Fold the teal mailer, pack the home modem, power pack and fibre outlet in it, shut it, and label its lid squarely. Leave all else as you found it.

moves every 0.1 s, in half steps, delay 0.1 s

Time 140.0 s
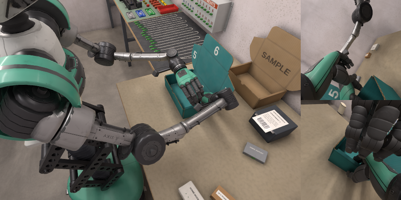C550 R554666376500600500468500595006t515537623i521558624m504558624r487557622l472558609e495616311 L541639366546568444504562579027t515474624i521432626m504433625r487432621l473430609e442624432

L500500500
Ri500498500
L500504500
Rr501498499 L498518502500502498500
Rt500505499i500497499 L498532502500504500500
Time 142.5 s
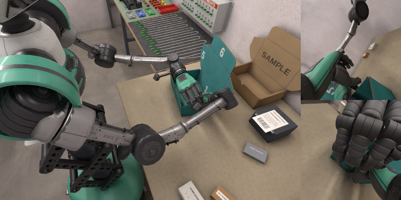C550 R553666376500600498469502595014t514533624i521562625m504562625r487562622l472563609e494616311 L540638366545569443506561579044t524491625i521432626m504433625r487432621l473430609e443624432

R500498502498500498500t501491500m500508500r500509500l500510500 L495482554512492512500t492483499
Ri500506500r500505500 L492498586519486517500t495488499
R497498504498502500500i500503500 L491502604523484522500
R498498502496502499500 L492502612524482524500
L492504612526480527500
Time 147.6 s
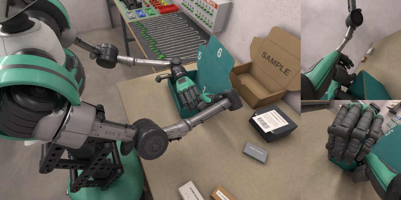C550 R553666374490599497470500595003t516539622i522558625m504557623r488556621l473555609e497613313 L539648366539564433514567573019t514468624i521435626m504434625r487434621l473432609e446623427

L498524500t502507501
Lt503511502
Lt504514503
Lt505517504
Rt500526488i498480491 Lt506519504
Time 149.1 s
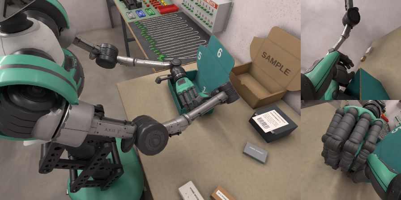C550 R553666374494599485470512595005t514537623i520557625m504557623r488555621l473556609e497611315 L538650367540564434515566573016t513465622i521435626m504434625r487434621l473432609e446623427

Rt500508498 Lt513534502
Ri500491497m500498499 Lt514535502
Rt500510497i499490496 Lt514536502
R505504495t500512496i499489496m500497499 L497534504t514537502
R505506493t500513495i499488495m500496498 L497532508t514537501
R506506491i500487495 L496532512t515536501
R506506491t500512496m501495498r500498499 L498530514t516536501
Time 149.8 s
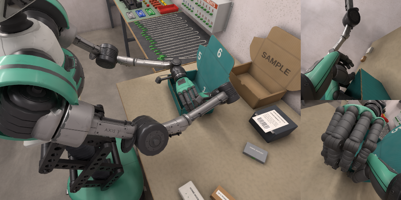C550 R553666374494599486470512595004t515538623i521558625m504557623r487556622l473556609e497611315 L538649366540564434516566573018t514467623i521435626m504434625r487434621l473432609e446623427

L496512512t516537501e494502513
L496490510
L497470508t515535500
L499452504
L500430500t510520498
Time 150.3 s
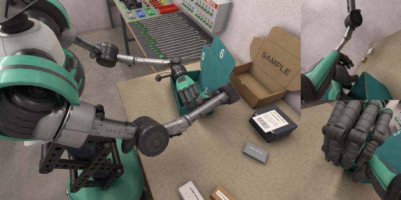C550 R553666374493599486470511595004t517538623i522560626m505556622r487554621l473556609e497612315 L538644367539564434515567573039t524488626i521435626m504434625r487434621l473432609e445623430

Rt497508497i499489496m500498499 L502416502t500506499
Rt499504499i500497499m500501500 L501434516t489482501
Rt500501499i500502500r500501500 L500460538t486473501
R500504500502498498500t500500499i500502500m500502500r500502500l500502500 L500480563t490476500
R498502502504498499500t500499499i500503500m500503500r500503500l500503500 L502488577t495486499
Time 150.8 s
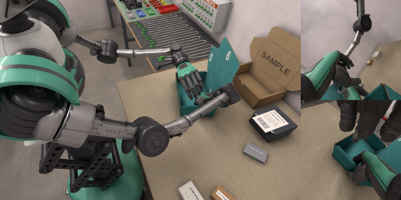C550 R553666373494599486470512595007t518536623i521561626m505556622r487555620l473556609e497612314 L538629374539564434514567573029t517478625i521435626m504434625r487434621l473432609e445621435

R497498504506500499500t500498500i500503500m500503500r500503500l500503500 L501494583e496484536
R497496504506500499500t499495501i500506500m500506501r500507500l500507500 L499494579
R499494504507500497500t498492501m500506502r500509501l500508500 L500498561
R499496504t498493501i500502500m500505502r500508501l500508500 L501500541
Rt498496501m499503502 L501500520
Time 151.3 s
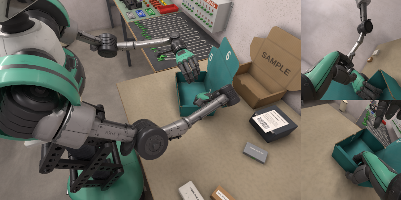C550 R553666374496599491470508595022t516529624i521567626m505564624r487565621l473566609e496613313 L538628391539564434514567573023t515472625i521435626m504434625r487434621l473432609e444617442

R500498500502500500500m499502501r500502500
hold
R498500500l499501500
Rm500501500
Rt500501500i500499500m500499500r500499500l500499500 Lt500502500i500497500m500497500r500497500l500497500
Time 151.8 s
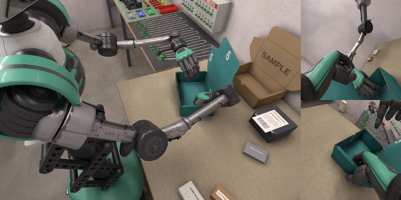C550 R553666374495600492470507595024t515527625i521567626m504566625r487566621l472569609e496614313 L538628392539564434514567573023t515472625i521435626m504434625r487434621l473432609e444617442

R500500500500508498500m500499500l500499500 L501500508506498503500t500504500i500495500m500495500r500495500l500495500
R498498498500516498500 L501498518513494506500
R496498497501526496500 L505498533521490507500
R496496497501534494500 L507500544529488511500
R496498497499540494500 L508504552532488513500
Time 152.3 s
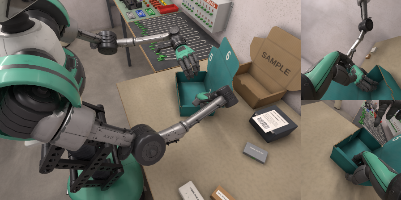C550 R553665374496600492483507598022t515528625i521566626m504565625r487566621l472568609e492618308 L539628397539573443508559580032t515476625i521430626m504429625r487429621l473427609e444614447

R497498495501540494500 L508508552534488516500
R496498497501534494500 L510510552532488513500
R498498498501526496500 L512512553532486513500
R498498500500516498500 L511516555532486515500
L511518555532486515500
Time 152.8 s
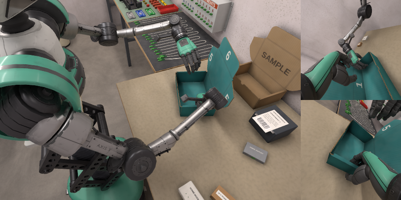C550 R552665374499600493513507599022t515528625i521566626m504565625r487565621l472568609e487623302 L541632412533590471492534594032t515476625i521430626m504429625r487429621l473427609e446607453

L512522553532486517500
R500500500 L514524553532484517500
L516530553529484519500
L514538549527486521500
L511556534519490517500
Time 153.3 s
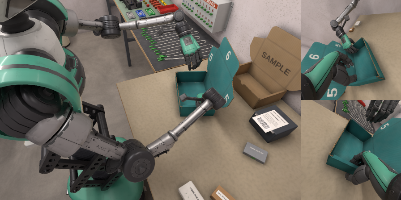C550 R552665373499600493514507599022t515528625i521566626m504565625r487565621l472568609e487623302 L544639427519598499476505597032t515476625i521430626m504429625r487429621l473427609e451599453

L507572519511494510500t500497500i500503500m500502500r500503500l499503500
L503580509t500495499i500502499m500501500e507510483
L499574504t500490498i500505499m500502500
L500562500t500499500i500501500m500499500l500501500
L498550498t500496499i500502500m500501500
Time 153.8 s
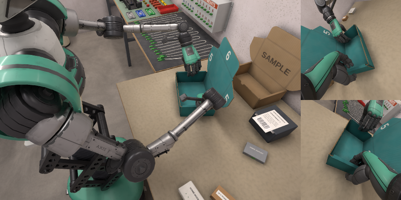C550 R552665373499600493514507599022t515528625i521566626m504565625r487565621l472568609e487623302 L545657431512599507472497596023t515469623i521434625m504431625r487432621l472430609e454601448

L500528500t500504501i500499501m500502500
hold
Lt500504501i500499500
Rt500503500i500497500m500498500r500498500l500497500 Lt500498500i500504500m500502500r500503500l500503500
Rt500506500i500494500m500496500r500496500l500495500 Lt500495500i500506500m500505500r500505500l500505500
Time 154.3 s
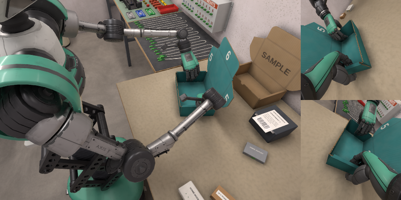C550 R552665373499600493514507599022t515528625i521566626m504565625r487565621l472568609e487623302 L545662431513599507472497596025t515473624i521433625m504433625r487432621l472430609e454602446

Rm500496500r500496500l500495500 Ll500505500
Rt500505500i500494500m500495500r500501500l500495500 Lt500496500i500506500m500505500r500502500l501500500
Rt500505500i500494500m500495500l500501500 Lt500496500i500506500m500505500r500499500l500499500
Rt500505500i500494500m500501500l500501500 Lt500496500i500506500m500505500
Rt500505500i499498500m500501500 Lt500496500i500507500m500499500
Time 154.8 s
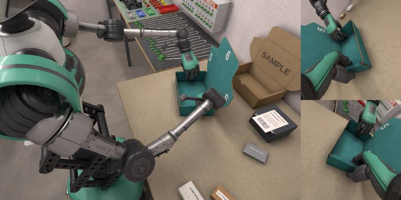C550 R552665374499600493514507599008t515536625i522557626m504560626r487565621l472564609e487623302 L545662431513599507473497596011t515466624i521442626m504439626r487434622l473432609e454602446

Rt500504498i499496498m500497499l500499500 Lt500501500i500507500m500499500
Rt501510496i499492497m500495499r500499500 Lt500494498i500504498m500503499r501501500
Rt501516493i499488495m501493497r500498500 Lt501487495i499507496m500506498r501502499l500501500
Rm501494498l500499500 Lt502482494i499509495m500506498r500503499
Rt502516494r500498500l500498500 L500500500t502484494
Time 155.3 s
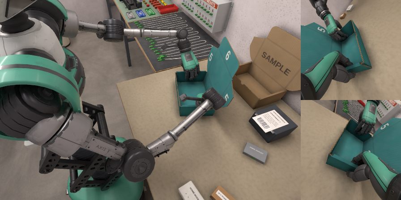C550 R552665374499600493514507599005t515538624i521557626m504560625r487563621l472563609e487623302 L545662431513599507473497596007t515463624i521445626m504440625r487435621l472432609e454602446

Lr500501500
Rr500498499 Li499510496
Lr500502500l500501500
hold
L498500500
R500500500500494500500 L490500500502496500500
R502500500500488500500 L480500499500494500500
R502500502500478500500 L470500497500492500500
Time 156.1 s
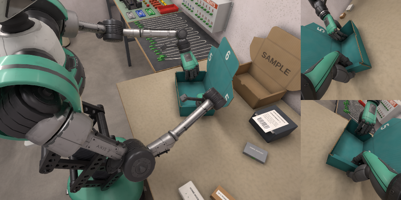C550 R552665374499600493508507599005t515538624i521556625m504559625r487562621l472562609e488623302 L543662430513599507470497595006t515463624i520445626m504440625r487436622l472433609e451604449

R504500503500470500500 L462500496500490500500
R505498505500466500500 L459500493500488500500t502488496i500509497l500501500
R505498505500466500500 L459500491500488502500t502491497i500508497m500504498
R503500505500466500500l500499500 L461500492500488502500r500501500
R503500505500468500500 L463500490500488500500m500503499r500501500
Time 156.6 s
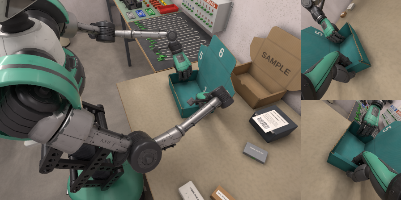C550 R553665375501600493481507598005t516538624i521557626m504558625r487561621l472562609e493618308 L534662429512599509462496592006t516464624i521444626m504441625r487437621l472434609e439609457

R503498505500472500500 L467500491500490500500t501489497r500501500l500501500
R501498506500480500500t501512496i500492497m500497499l500499500 L475500494500494500500t500493498i500506498m500502500
R499500504500490500500t500504499i500497499m500499500l500500499 L486500498t500498499i500502499m500501499l500499500
Rt500499500i500501500m500501500r500501500l500501500 L494500499t500501500i500499500m500499500r500499500
Rm500502500r500502500l500503500 Lt500501500m500498500r500498500l500498500
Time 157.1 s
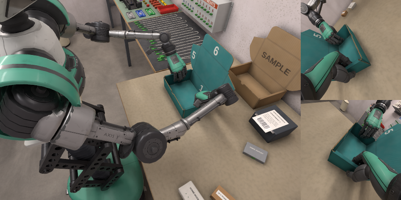C550 R554665376502600494467506594006t516537624i521558626m504559626r487561620l473561609e495614311 L528662428512599509457496590008t516465624i521443626m503441625r487438621l472434609e433611460

R500500500498500500500t500498500i500502500m500502500r500503500l500503501 Lt500502500i500498500m500498500r500497500l500497500
Rt500498500i500502500m500503500r500503500l500503500 Lt500502500i500498500m500497500r500496500l500497500
Rt499494500i500506500m500505500r500506500l500505500 Lt500506500i500493500m500494500r500494500l500494500
Rt499492500i500509499m500508500r500508501l500507500 Lt500507500i500491499r500495500
Ri500509499m500506500r500505501l500505500 Lr500498500l500498500
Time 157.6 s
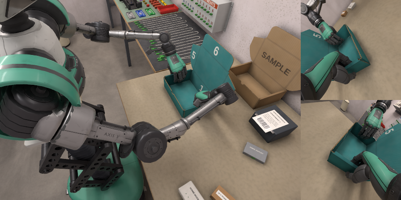C550 R554665376502600493467507594019t516530624i521565626m504565625r487569621l473568609e496614312 L528662428511599509457496590021t516470624i521436626m503434625r487431621l473427609e433611460

Ri500506499r500501501 Lt499503500m501498500r500501500l500502500
R500500500i500501500m500501500r500498500 Ll500503500
Ri500498500r500497500
R500502502t500499500
Ri500498500
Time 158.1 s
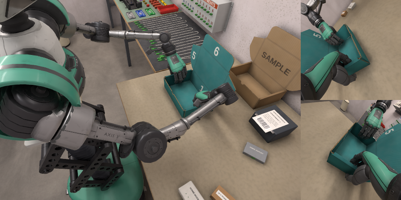C550 R554665376502600493467507594027t515527624i521569625m504569626r487568622l473570609e496614312 L528662427511599509457496590026t515473624i521432625m504433625r487432621l473430609e433611460

R500502502
hold
Ri500499501
hold
Ri500498500
Rt500502500m500497500r500499500l500498500 L500496500
Rt500504499i500495499m500499499r500494500l500493500 L500482500
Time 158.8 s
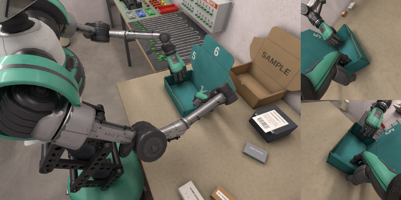C550 R554665376502600493467507594025t515527624i521567626m504568626r487567622l473569609e496614312 L528662427511599509457496590026t515473624i521432625m504433625r487432621l473430609e433611460

R498500498502498502500t500508498i500494499m500498499l500494500 L500462498
R498502498t501510497i500493498m500498499 L501434494
R498500498502498502500t501508498i500496499 L502414486496502499500t500499500i500501500m500502500r500502500l500502500e510472516
R498500500501498504500i500496499r500498500l500499500 L501412472485508492500t500498500i499500500m500501500
R500500498503496505500i500496499m500499500 L499424459473514481500t501489497i500504499m500503499
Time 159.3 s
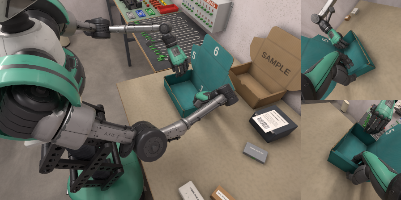C550 R553666376499600495465505594015t516534623i521562625m504566624r487561622l473564609e496614312 L529644423516599503460504592024t515472624i521433625m504434625r487434621l473431609e434606463

R500500498503496505500t500504500 L496444453464520472500t500501500i500500501m499500500
R500500498503498505500t500505499i500495499m500499500 L496460451458522469500t501493499i500503500m500502500
R498500498505498505500t500510497i499493498m500498499 L496472449456520469500t500505502i500499501m500500501
R500498498507496505500t501511496i499492497m500497499 L499476445455520468500t500498500i500502499m500501500
R501498496509496506500t501512496i500492497m500497499 L502480439455520468500t499504501i500500501m500499500
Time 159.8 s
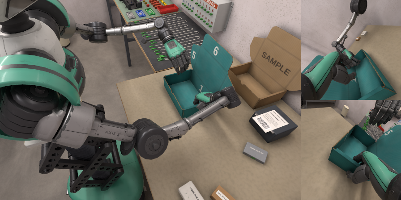C550 R553666375495600499462499593007t516539621i520559624m504563624r487561622l473563609e497613314 L529633409539585464484545588019t515469624i521435625m504435625r487434621l473432609e429614460

R503496496509498508500t501511496i500490497m500496499r500499500l500499500 L505484432456520469500i500500501
R501498496509498508500r500498500l500497500 L511490419464518472500i500499500
R501498496509498508500t501513495i499487495m500497499r500497500 L517494410471514477500
R501500494507498505500t503525487i499480491m500494498r500498500 L522498414484508487500t500501500
R503498494505496505500t503527486i499479491m500493498 L522502427
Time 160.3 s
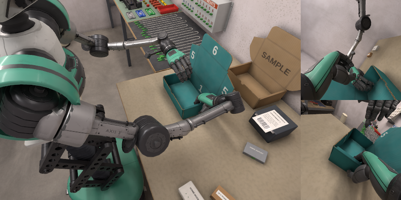C550 R554666375490599506461490592004t516541621i521559624m504560623r487559622l473560609e498611315 L533631389547565440504567575022t515471624i521434625m504434625r487434621l473432609e433624446

R503496496505496505500t503527486i499478490m500493498r501493497l500498500 L520504436e525500474
R503496496505498507500t503527486i498477490m501492497 L520508438e523498473
R503498496503498507500t503528486i500476490m501491497l500498500 L520512438e523500469
Rt504528485r501496498 L520512438e524500465
R500500500494500499500 L519514444e521502469
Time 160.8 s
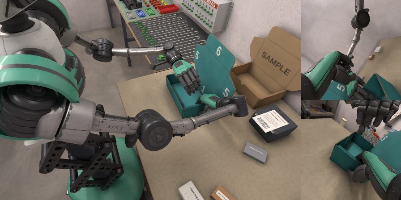C550 R554665374485598509459485590002t516541622i518559625m505558624r488556621l473558609e500607318 L539634372547565440504567575023t515472624i521434625m504434625r487434621l473432609e439624438

R500500500487500496500i501475488r500497499 L516512454e517500470
R498502502481500493500 L510510465e512500478
R499500506481500491500 L508506477e508498485
R497502504487500494500
R500500502494500497500t501529484i498476488m500493496
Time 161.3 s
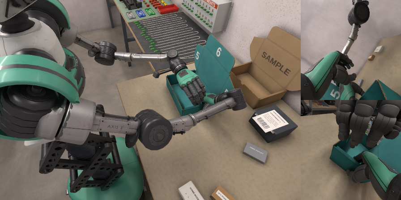C550 R554666374490599496459499591003t517540622i522559625m505557623r488555620l473558609e500608318 L541636365547565440504567575023t515472624i521434625m504434625r487434621l473432609e443624433

L500498500
hold
L498500500
L495506503498504500500
R498498500 L493514507498510500500
Rt500529485i498477489 L493530507500512500500
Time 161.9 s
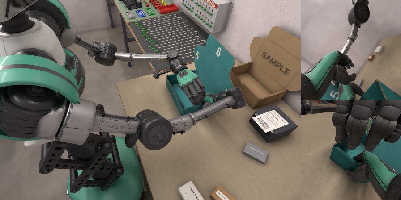C550 R554666374490599496459500591003t517540622i522558625m505557623r488555620l473558609e500608318 L540637365545564438506567574023t515472624i521434625m504434625r487434621l473432609e443624433

L495544505500508500500
L498548502500504500500
L500540500
L500532500
L498530500
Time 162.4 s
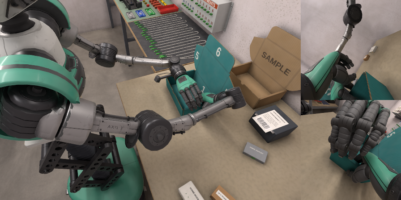C550 R554666374490599496459500591003t517540622i521558625m505557623r488555620l473558609e499608318 L540646366543564436509567574023t515472624i521434625m504434625r487434621l473432609e444624429

L498526500
L500528500
L500524500t503507502
Lt505512503
Lt506515504
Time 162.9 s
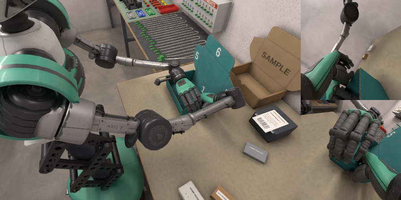C550 R554666374490599496459500591003t516539622i521558625m504557623r488555621l473558609e499608318 L540650366543564436510567574013t512461622i521434625m504434625r487434621l473432609e444624428

Lt506518504
Rt499526487i498480491r500499500 Lt507520504
R500498500496500497500t497520491i499484493m500495497 L498520500t508521504
R500498502492500497500t497515494i501486494m500496498r501500500 L498522500t509522504
R504500503489500494500t498512496i503487495m500497498 L500526500t510523504
R502502502487500496500t498510497i500489496 L500528500t511525503
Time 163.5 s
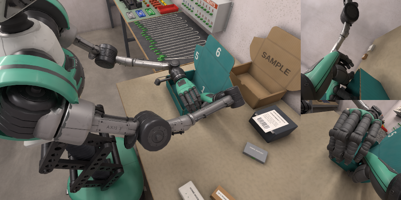C550 R554666374493599491460505591004t515538623i521558625m504557623r488556621l473558609e499608318 L540650366544564437510567574015t512464623i521434625m504434625r487434621l473432609e444624428

R502504502488500496500t498509497m500498499r499501500 L498530500499500504500t511526503
R502504500490498496500 Lt512528503
R502506498t498508497m500499499r499500500 L499530504t513529503
R505506495i500490496 L499530508t514530503
R505506493 L496530510t514531503
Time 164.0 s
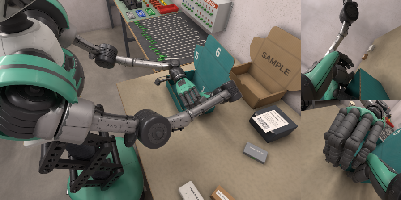C550 R554666374496599485459512591005t515538623i520558625m504557623r487556621l473558609e499608319 L540650366543564436510567574016t512465623i521434625m504434625r487434621l473432609e445624428

R506506491t499505498i500492497 L496530512t515533502
R504506490500502500500t499501500i500497499m500499500 L496530513t516534502
R503504492500504498500t500498501i500499500m500499500r500501500l500501500 Lt516536502
R503504494503508496500i500499500m500500499r500501500l500502500 Lt517537502
R501502496505512495500t500497500i500500499m500501499r500502500l500503500 Lt517538502
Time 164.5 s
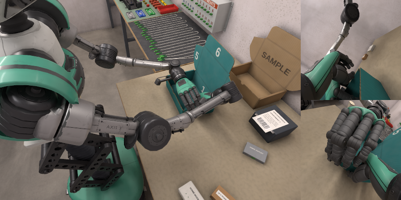C550 R554666374497599486461512591008t515538623i521562626m504560623r487558621l473558609e498610316 L540650366543563436511567573016t513465622i521434625m504434625r487434621l473432609e445624428

R498500500507514493500t500497500i500501500m500501500l500503500 Lt518538501
R495498503507516493500t500492500i500505499m500505500r500505499l500507500 Lt518539501
R495496507507514493500t500491501i500506500m500508502r501506499l500508500 Lt518539500
R497494508507510495500t500492501m500508502r501510500l500508500 Lt519539500
Ri500502500m500503501r500506501
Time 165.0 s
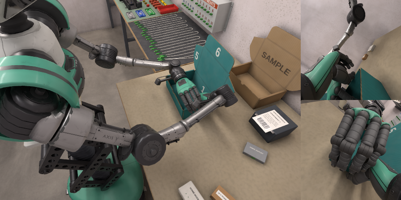C550 R553665374502600493473507596025t515528624i521568625m504568625r488566621l473568609e494616309 L540649366544563436511567573017t515466623i521434625m504434625r487434621l473432609e445624428

Lt518539500
R501502504500502500500t500499500m500499500l499501500
Lt516539500
Lt515540500
hold
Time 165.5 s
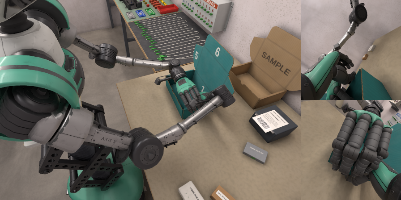C550 R552665375502600494475507596027t515526624i521568625m504568625r487569622l472571609e493617308 L540649366544563436511567573018t515467623i521434625m504434625r487434621l473432609e445624428

Lt514540500
R506502503 Lt513540500
R509504506 Lt512540500
hold
Lt511540501
Lt511540501
